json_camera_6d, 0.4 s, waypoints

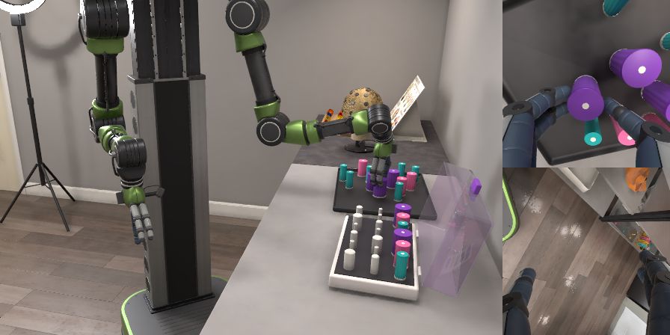R -301 191 1288, 21 97 -14, 37 -21 -91, 126, tips 0 -75 146, 12 74 147, -12 74 147. L 442 41 1603, 0 94 33, 58 -27 77, 39, tips 0 29 146, 12 -28 147, -12 -27 147. Base. Camera 636, 0 -94 -33
{"right": {"position": [-0.301, 0.191, 1.288], "rotation": [0.905, -0.142, 0.400, 0.368, -0.209, -0.906], "gripper": 0.126, "thumb": [0.000, -0.075, 0.146], "index": [0.012, 0.074, 0.147], "middle": [-0.012, 0.074, 0.147]}, "left": {"position": [0.442, 0.041, 1.603], "rotation": [-0.814, -0.189, 0.549, 0.581, -0.268, 0.769], "gripper": 0.039, "thumb": [0.000, 0.029, 0.146], "index": [0.012, -0.028, 0.147], "middle": [-0.012, -0.027, 0.147]}, "base": [0.000, 0.000, 0.000]}

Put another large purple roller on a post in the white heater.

{"right": {"position": [-0.301, 0.191, 1.288], "rotation": [0.905, -0.142, 0.400, 0.367, -0.209, -0.906], "gripper": 0.126, "thumb": [0.000, -0.075, 0.146], "index": [0.012, 0.074, 0.147], "middle": [-0.012, 0.074, 0.147]}, "left": {"position": [0.416, 0.029, 1.505], "rotation": [-0.769, -0.210, 0.604, 0.639, -0.259, 0.724], "gripper": 0.021, "thumb": [0.000, 0.014, 0.141], "index": [0.012, -0.016, 0.144], "middle": [-0.012, -0.017, 0.144]}, "base": [0.000, 0.000, 0.000]}
